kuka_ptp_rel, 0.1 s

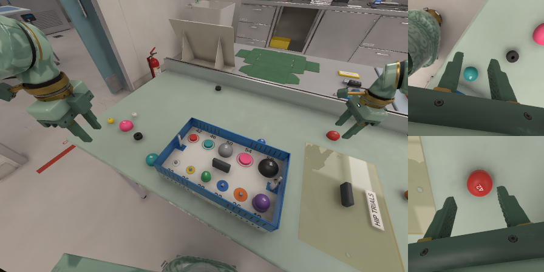R joints 107 41 -111 44 -103 95 -114, 638 -454 55, 0 -1 -100, 100 -8 0, 58. L joints 104 78 -77 124 141 -125 6, 411 353 162, 1 0 -100, 100 8 1, 36. Torso joints 227. Base. Camera 192 11 456, 64 9 -76, 14 -99 0

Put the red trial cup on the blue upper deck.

R: PTP_REL {A1 -0.74, A2 -0.96, A3 0.06, A4 -1.19, A5 -0.05, A6 -0.55, A7 0.13}
